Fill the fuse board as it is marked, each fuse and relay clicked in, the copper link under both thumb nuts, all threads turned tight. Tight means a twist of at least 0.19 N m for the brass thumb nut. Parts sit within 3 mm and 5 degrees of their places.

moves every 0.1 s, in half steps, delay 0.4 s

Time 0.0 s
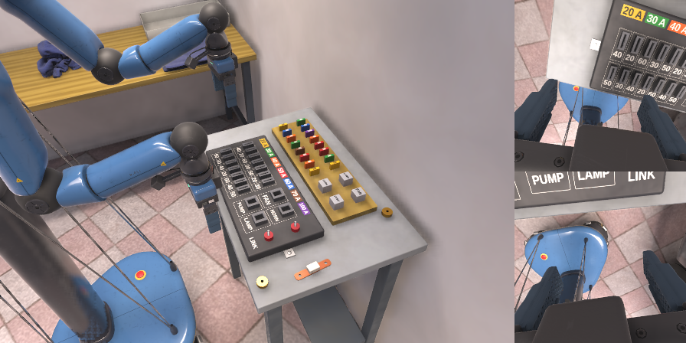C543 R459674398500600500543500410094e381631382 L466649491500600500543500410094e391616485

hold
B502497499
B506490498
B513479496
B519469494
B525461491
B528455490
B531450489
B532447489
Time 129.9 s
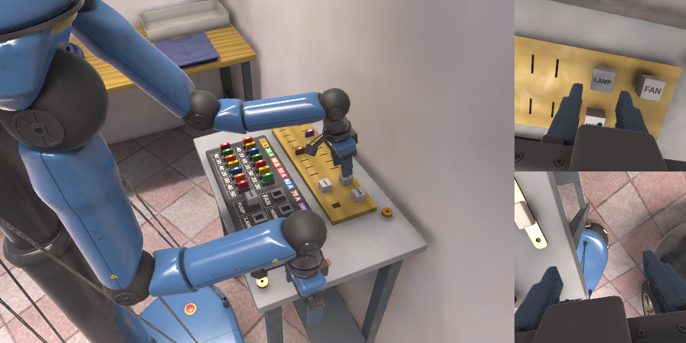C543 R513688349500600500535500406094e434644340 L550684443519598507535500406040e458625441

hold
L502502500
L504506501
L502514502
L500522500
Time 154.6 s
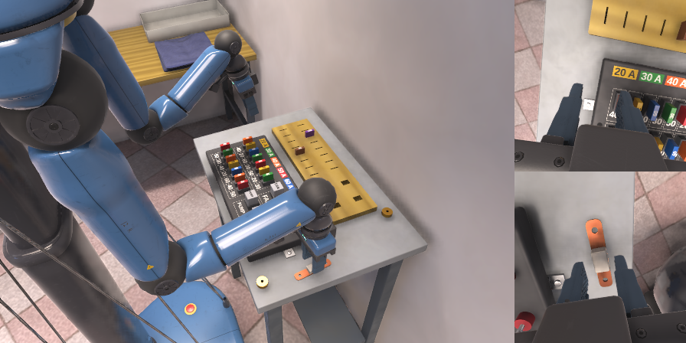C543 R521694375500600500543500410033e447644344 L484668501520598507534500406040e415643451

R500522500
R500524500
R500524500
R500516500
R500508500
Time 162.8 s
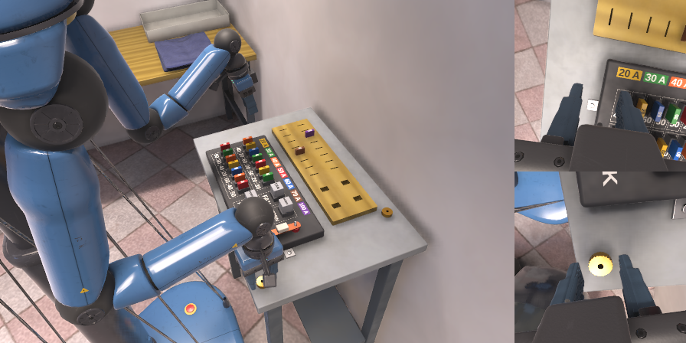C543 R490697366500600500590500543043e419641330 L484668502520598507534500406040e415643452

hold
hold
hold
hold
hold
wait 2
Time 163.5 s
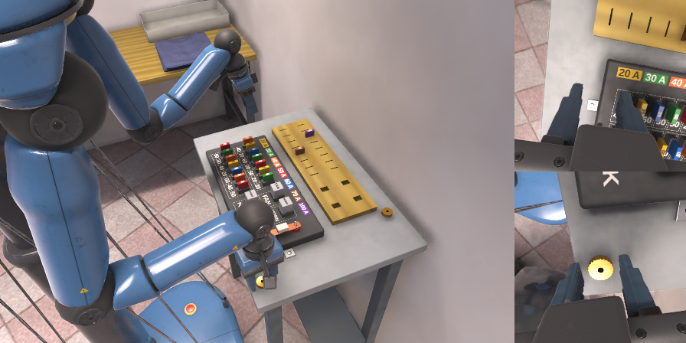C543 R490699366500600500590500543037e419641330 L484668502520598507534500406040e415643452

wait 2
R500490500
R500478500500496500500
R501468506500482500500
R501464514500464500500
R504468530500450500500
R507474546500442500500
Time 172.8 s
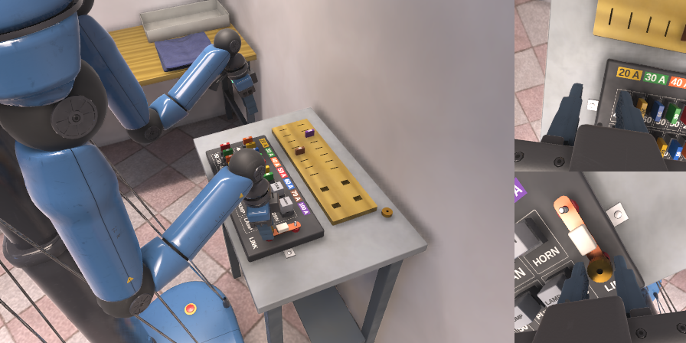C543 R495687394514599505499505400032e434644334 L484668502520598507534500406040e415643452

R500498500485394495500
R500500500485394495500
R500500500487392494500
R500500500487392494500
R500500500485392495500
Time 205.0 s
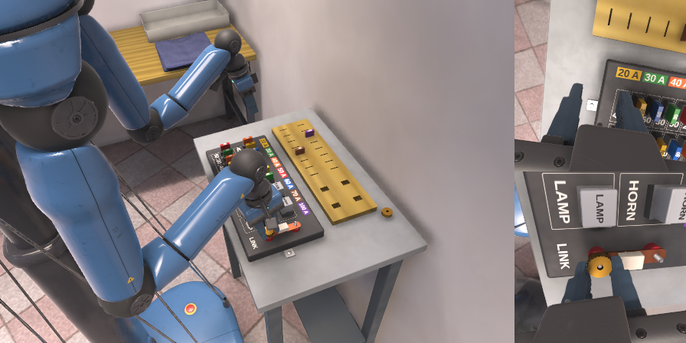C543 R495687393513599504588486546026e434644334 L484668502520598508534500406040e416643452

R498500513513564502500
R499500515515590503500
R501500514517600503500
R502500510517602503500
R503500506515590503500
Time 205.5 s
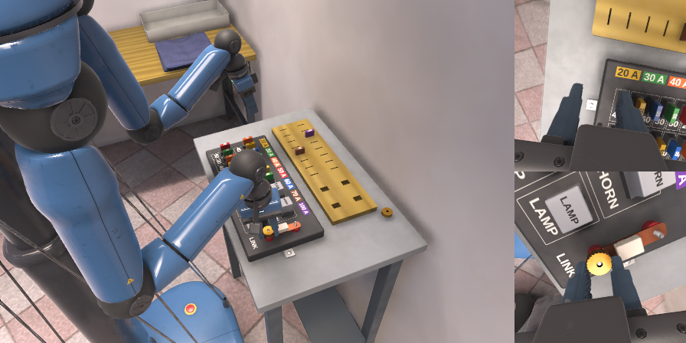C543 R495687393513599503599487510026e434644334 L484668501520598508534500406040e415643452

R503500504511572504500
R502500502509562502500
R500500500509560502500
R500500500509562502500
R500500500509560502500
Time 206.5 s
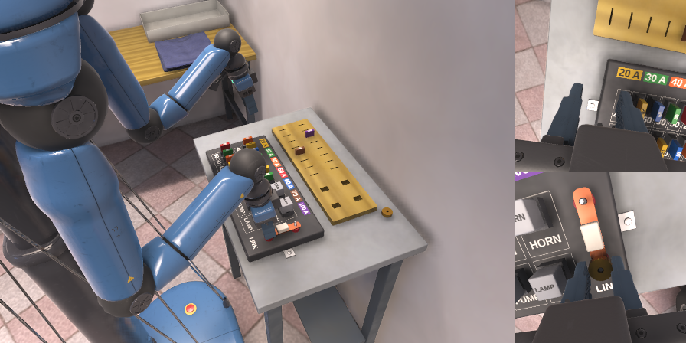C543 R495687395513599505528501404027e434644334 L484668502520598507534500406040e415643452

R500500498504524501500
R500500498506536501500
R500500500507548503500
R500500498504536501500
R500500498
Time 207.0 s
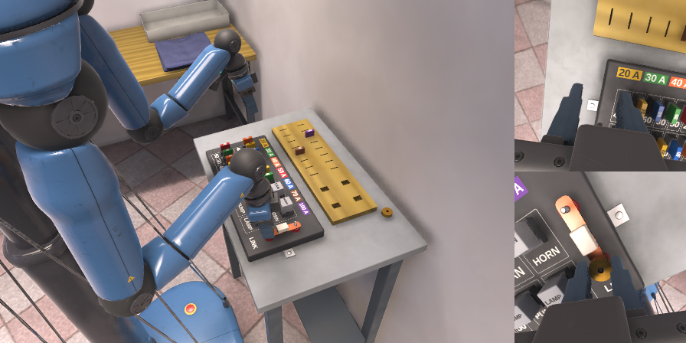C543 R495687395513599504499504400025e434644334 L484668502520598507534500406040e415643452

hold
hold
R498500500502520502500
R498500500505538503500
R496500501507544503500
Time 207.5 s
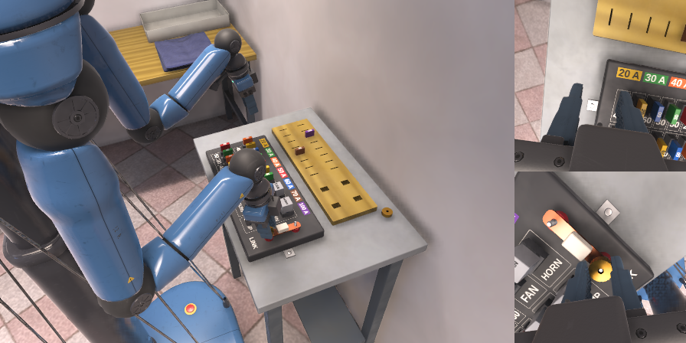C543 R495687394514599505472508404026e434644334 L484668502520598507534500406040e415643452

R496500501507542503500
R496500501505528503500
hold
hold
R498498500500500500500
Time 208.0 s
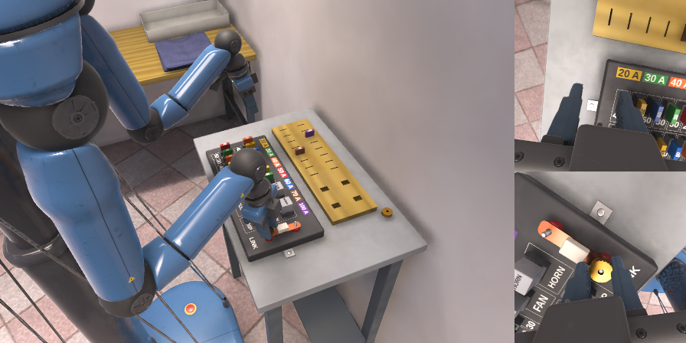C543 R495687394514599504452510413026e434644334 L484668502520598507534500406040e415643452

hold
hold
hold
R500500500500500500500
hold
hold
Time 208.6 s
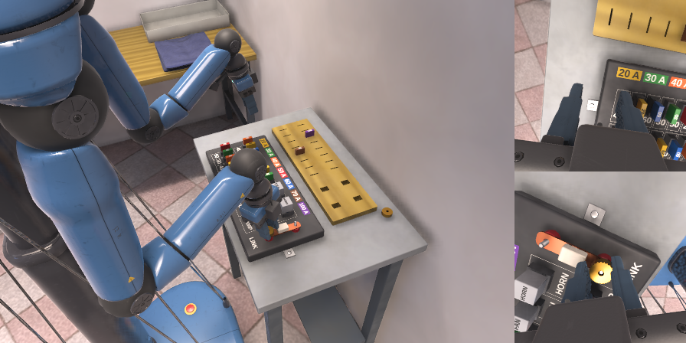C543 R496687394514599504442511419026e434644334 L484668502520598507534500406040e415643452

hold
R500500500500500500510
R500500500500500500508
hold
hold
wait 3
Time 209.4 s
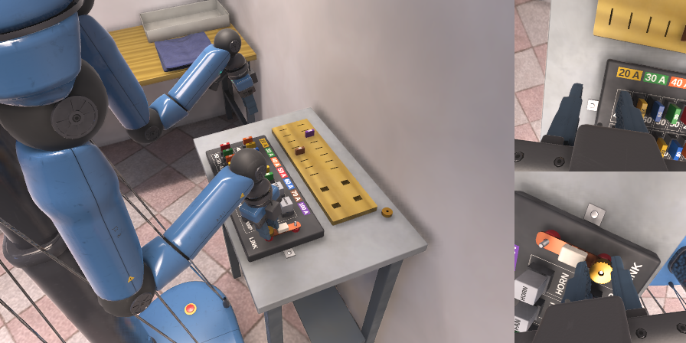C543 R496687394514599504442511419026e434644334 L484668502520598507534500406040e415643452

hold
R505484505502500502500
R516472509502500502509
R546476515500496498500
R576488522497490496500
R592494525497486494500
R597498526497484494500
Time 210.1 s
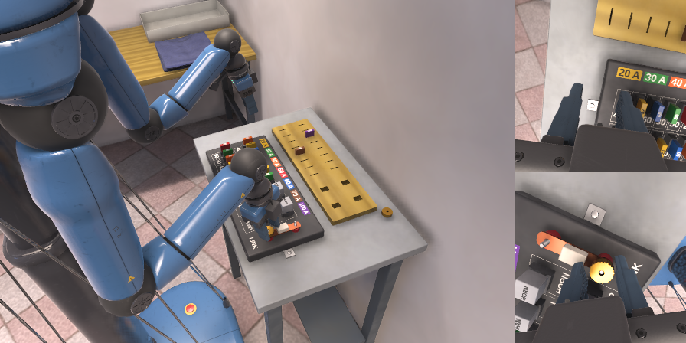C543 R496686394514599504442511419034e435644335 L484668502520598507534500406040e415643452

R599500525496482493500
R599498525494482491500
R597498526494480491500
R597498526494478491500
R597500528494478491500
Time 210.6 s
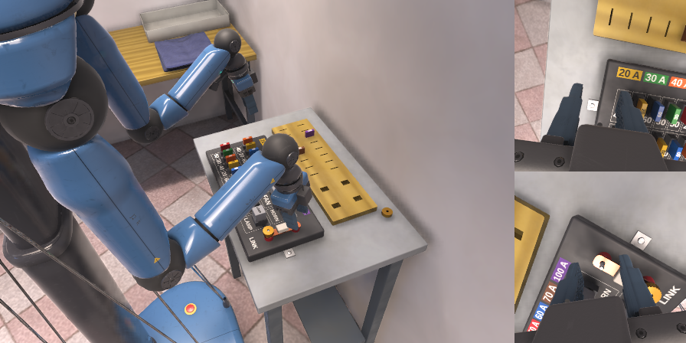C543 R514683399516599504449512415043e448644347 L484668502520598507534500406040e415643452

R597500528494478491500
R597498526494478489500
R597500526492480489500
R593506527492480491500
R584514524495480493500
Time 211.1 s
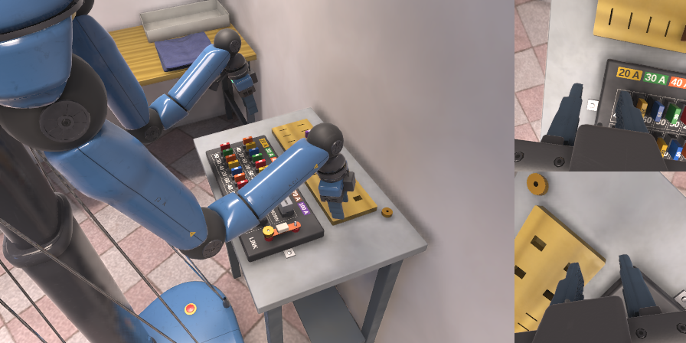C543 R544683407523597502469510405043e466639359 L484668502520598507534500406040e415643452

R560528517495482493500
R537540511495484493500
R515540505495486493500
R504532501495490495500
R498518500497494496500
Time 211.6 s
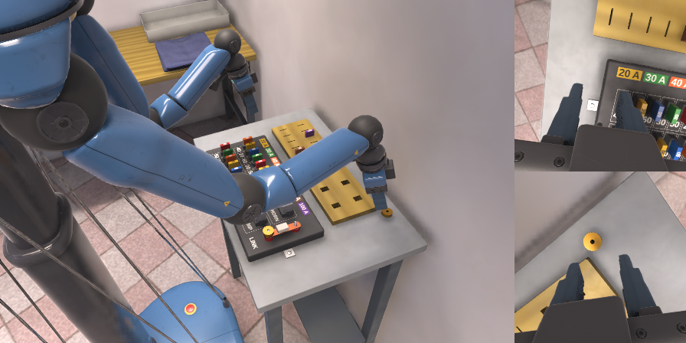C543 R570684414530596501489504401043e485627370 L484668502520598507534500406040e415643452

hold
hold
hold
R500510502
R500518502
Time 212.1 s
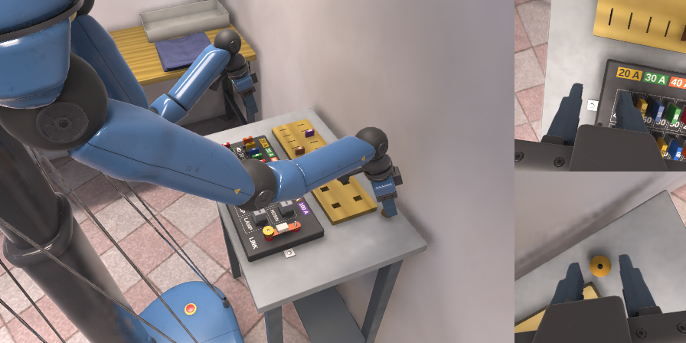C543 R575693415534594500500500400043e489623372 L484668502520598507534500406040e415643452

R500522502
R500522500
R500516500
R500508500
hold
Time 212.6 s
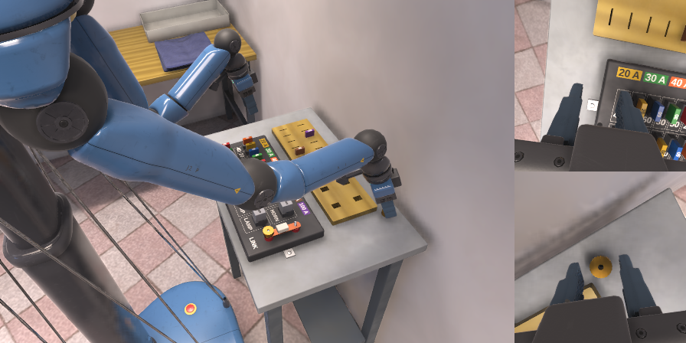C543 R575695415534594500500500400043e490623373 L484668502520598507534500406040e415643452

hold
R500500500502500500475
hold
R500500498500500500500
hold
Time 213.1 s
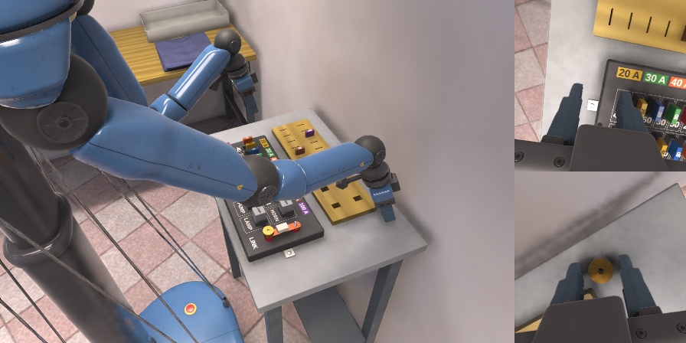C543 R575699415534594500500500400043e491622373 L484668502520598507534500406040e415643452

hold
hold
hold
hold
R498478500
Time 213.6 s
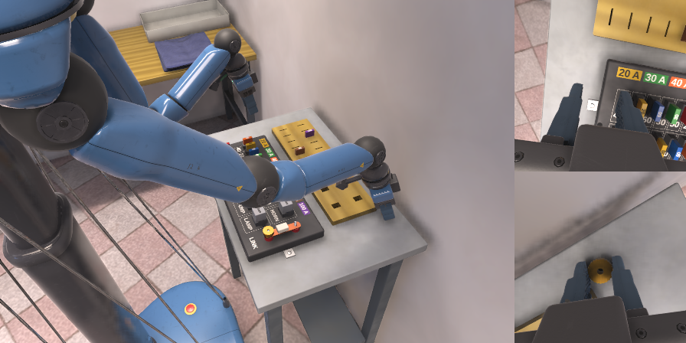C543 R575699415534594500500500400026e491622373 L484668502520598507534500406040e415643452

R494458499500498500490
R464458493500492500500
R429468483498488502500
R408476477498482502500
R399480475500478502500
R397484475500476502500
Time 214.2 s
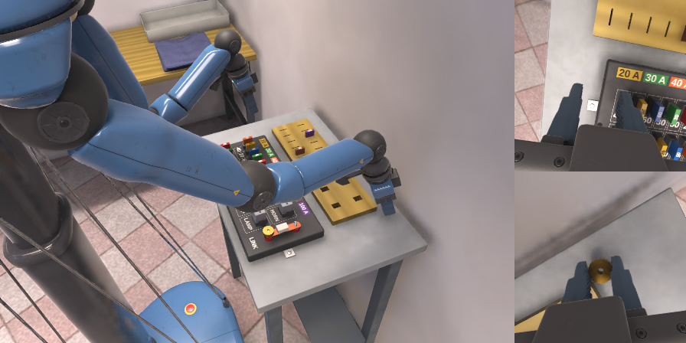C543 R574693415535594501501500400026e489624372 L484668502520598507534500406040e415643452

R397484475498472502500
R397486475498470502500
R398486477500472500500
R402484477500472500500
R406486476500472500500
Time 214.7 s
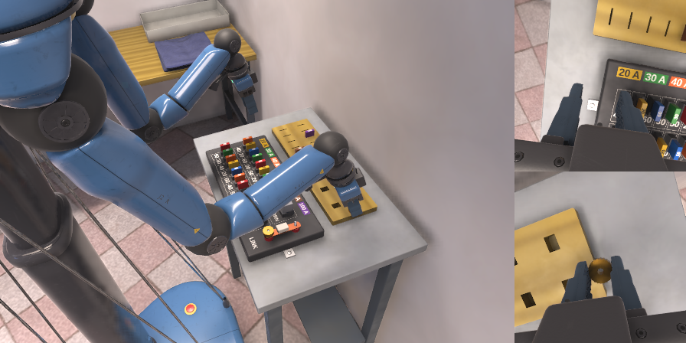C543 R551687410533594506518500402026e467638360 L484668502520598507534500406040e415643452

R419488481502474500500
R434492485502476500500
R453500489500478500500
R472508493500484500500
R487506498500492500500
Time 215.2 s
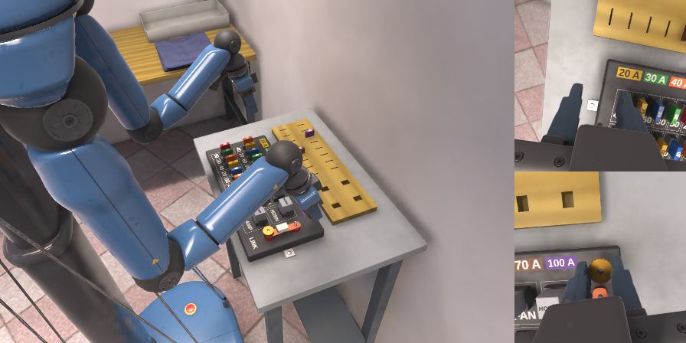C543 R521683403530594515546500411026e446644345 L484668502520598507534500406040e415643452

hold
hold
hold
hold
hold
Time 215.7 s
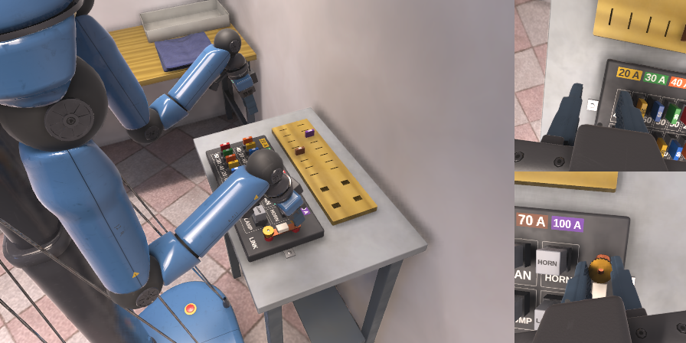C543 R512683401528594520559500419026e437644338 L484668502520598507534500406040e415643452

R500502500
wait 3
R500500500
R500504498
R500508498
R500510500
R500510500
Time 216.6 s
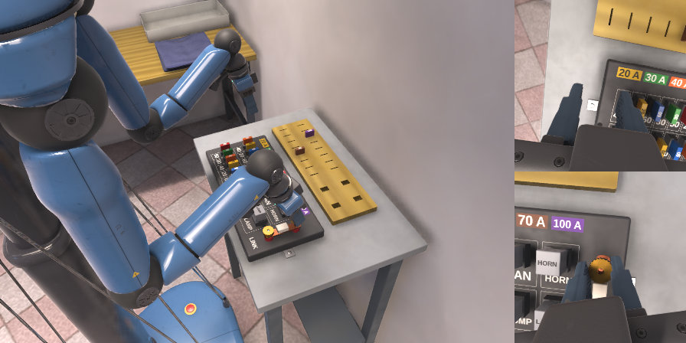C543 R512683401528594520558500419026e437644338 L484668502520598507534500406040e415643452

R500506500
R500504500
R500504500
hold
R498502500
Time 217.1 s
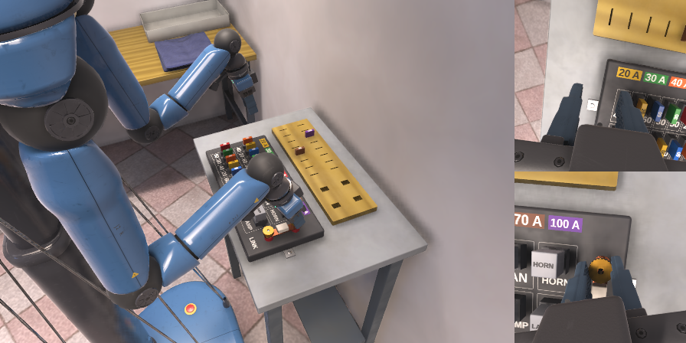C543 R512686401528594520558500419026e437644337 L484668502520598507534500406040e415643452

R500502500
R500504500
R500506500
R500508500
R500500500
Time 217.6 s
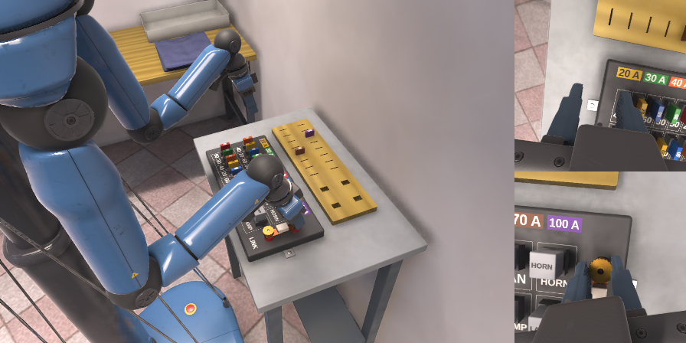C543 R512687401528594520558500419026e437644337 L484668502520598507534500406040e415643452

hold
hold
hold
hold
hold
R498500500500500500510
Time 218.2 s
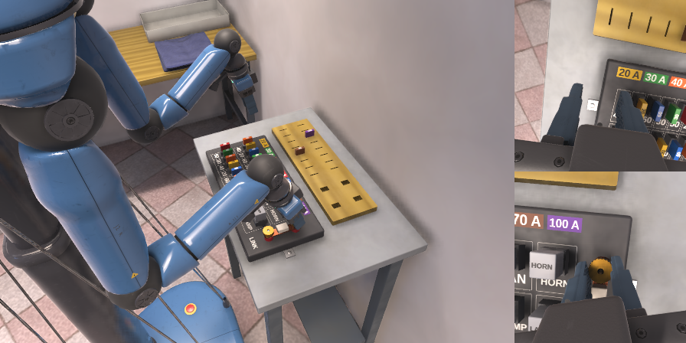C543 R512687401528594520558500419026e437644337 L484668502520598507534500406040e415643452

R498500500500500500506
hold
hold
hold
hold
R500500498494498509500
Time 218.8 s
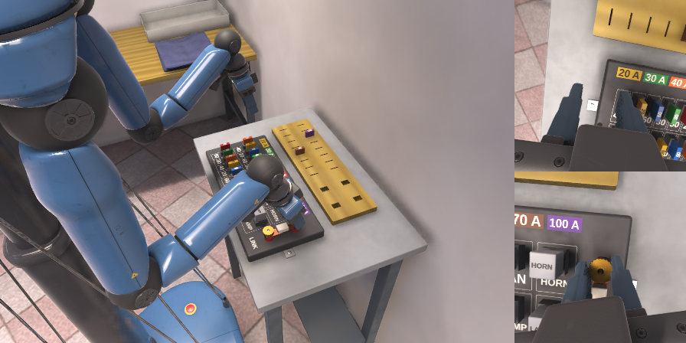C543 R512687401528594520558500419026e436644337 L484668502520598507534500406040e415643452

R500502498481498528500
R502502500472500542500
R502502502468500547500
R500498502475480538500
R500496500489440518500
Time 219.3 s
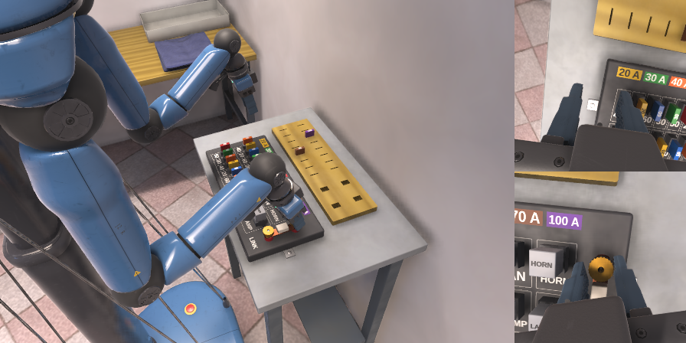C543 R512687401522596517559501419032e438644338 L484668502520598507534500406040e415643452

R498498498504412507500
R497498496507402503500
R498498498509402502500
R500500500509402502500
R502502500509400502500
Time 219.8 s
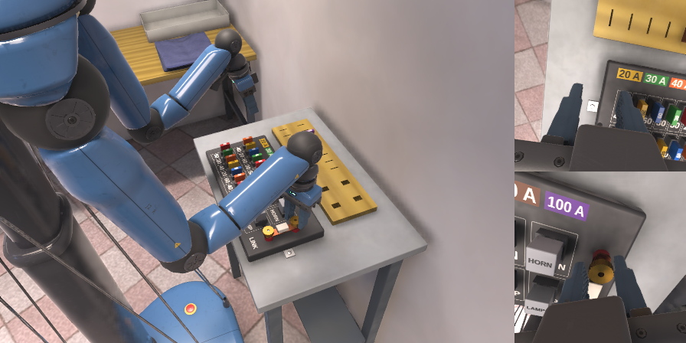C543 R512687401492600497580505440032e455642353 L484668502520598507534500406040e415643452

R502500502509400502500
R500500500507400503500
R498500498507400503500
R498498500509402502500
R500498500509402502500
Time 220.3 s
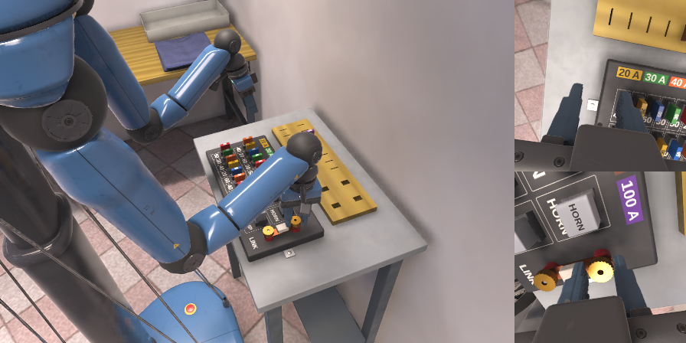C543 R512687401492600497595509530032e455642353 L484668502520598507534500406040e415643452

R500500500509400502500
R500500500509400502500
R500500500507420503500
R500500500502460502500
R500500500500490500490
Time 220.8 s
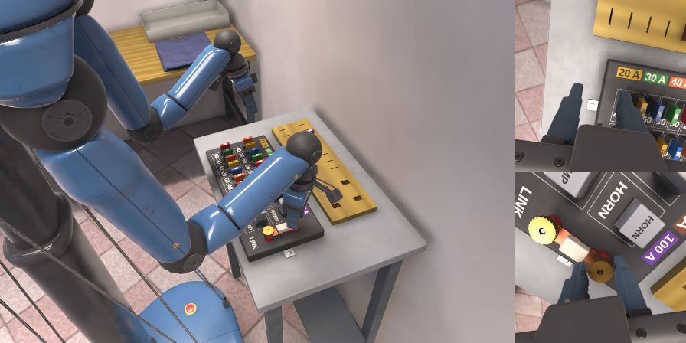C543 R512687401492600497530505595032e456642353 L484668502520598507534500406040e415643452

hold
hold
hold
R500500500500500500494
hold
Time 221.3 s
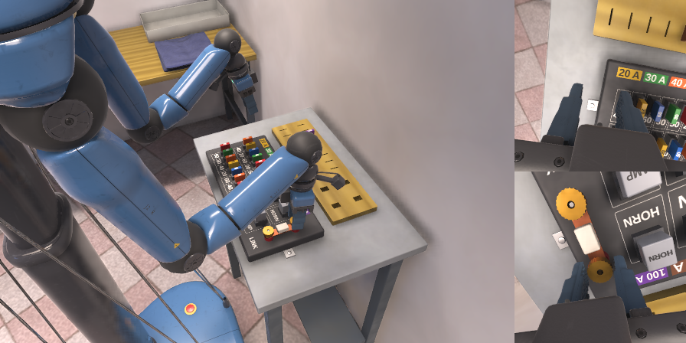C543 R512687401492600497484502599032e456642353 L484668502520598507534500406040e415643452

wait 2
R500500500498544498500
R498500500493586497500
R498500500491600498500
R498500500491602498500
R500500500489602498500
R500500500489602498500
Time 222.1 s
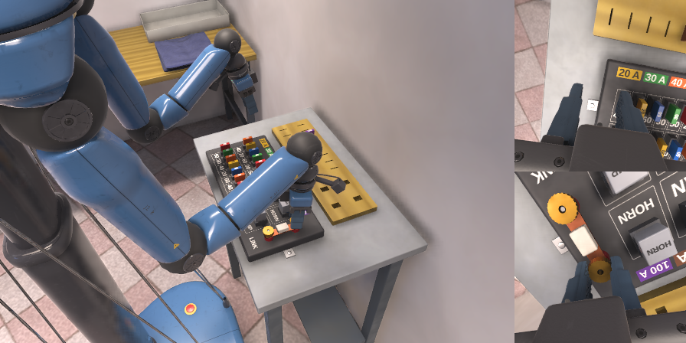C543 R512687401492600498507503600025e456642353 L484668502520598507534500406040e415643452

R500500500489604498500
R500498500489604498500
R500498500489602498500
R500498500490602500500
R500498500492602500500
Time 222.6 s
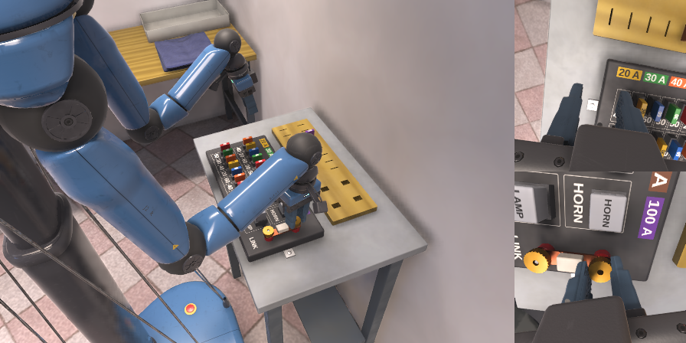C543 R512687401492600498586507550025e455642352 L484668502520598507534500406040e415643452

R500498500491602498500
R500498500491602498500
R500498500491604498500
R500498500491604496500
R500498500491602496500
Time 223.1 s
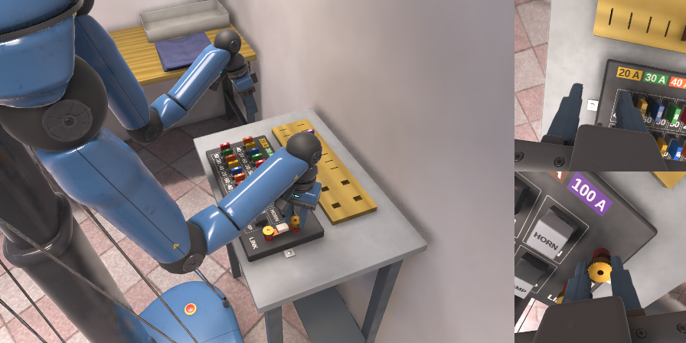C543 R512687401492600497589506456025e455642353 L484668502520598507534500406040e415643452

R500500500491602496500
R500500500491602496500
R500500500489602496500
R500500500489602498500
R500498500489602498500
